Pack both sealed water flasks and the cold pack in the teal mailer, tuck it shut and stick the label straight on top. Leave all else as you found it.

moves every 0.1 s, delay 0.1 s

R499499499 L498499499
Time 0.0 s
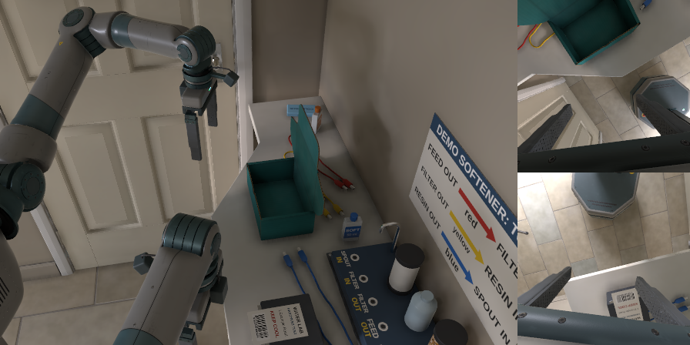C543 R478703361500600500522500597128e445649284 L469692487500600500478500403128e394636527

hold
L497499499499501500500
L496500497499503500500
L494501496498506499500
L491503494497510499500
L489503491496513499500
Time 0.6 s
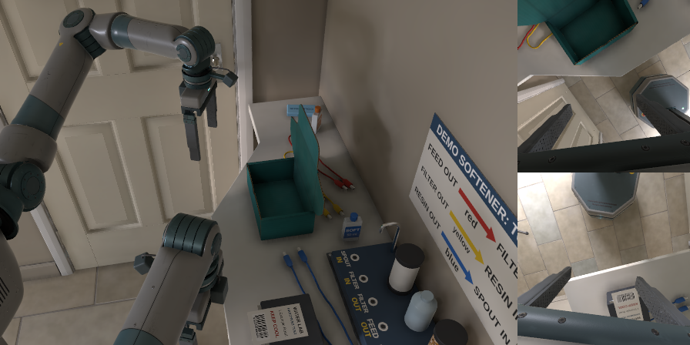C543 R478703361500600500522500597128e445649284 L468693487500600499475499403128e394638528

L487505488495516499500
L487505485494519498500
L487506482493522498500e504538509
L487506479493525497500e507542508
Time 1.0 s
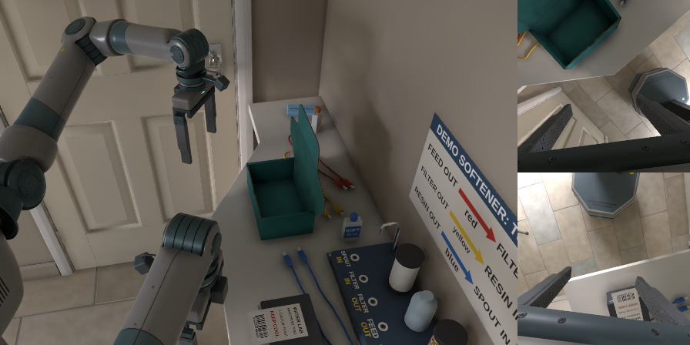C543 R478703361500600500522500597128e445649284 L464695483501600493458494410128e393648531

L488505476493527496500e511543506
L488504473494530495500e514543504
L489502471495531494500e519542501
L490501469496532493500e524541498
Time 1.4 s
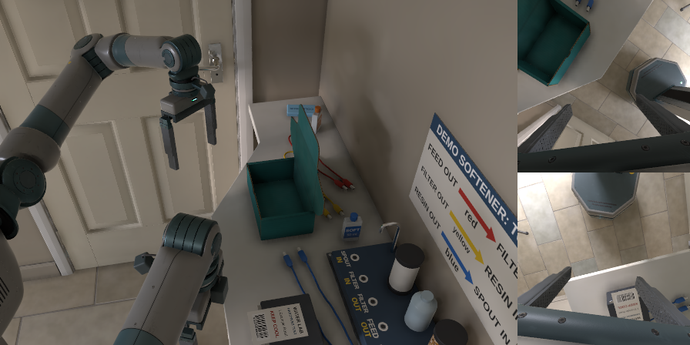C543 R478703361500600500522500597128e445649284 L462696477502599486436490424128e395658533

L492500469497532493500e527541495
L494498469497532492500e529538493
Re501500503 L495497470498531492500e531532491
L496495471499529492500e532527490
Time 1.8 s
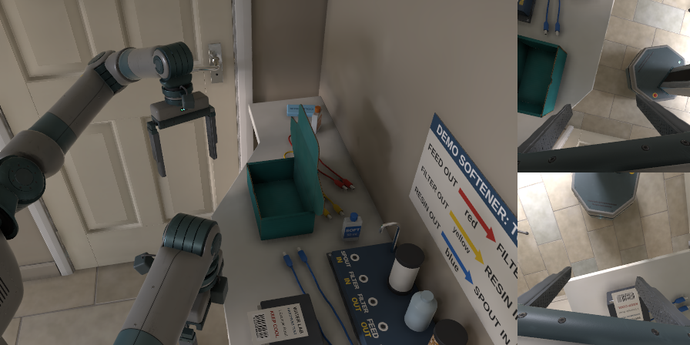C543 R478703361500600500522500597128e445649284 L459697466504598480411495454128e404672531

L496494474500527492500e530522489
L497493476501524492500e530518488
L497493479501521493500e526514489
L497494483501517494500e520509491
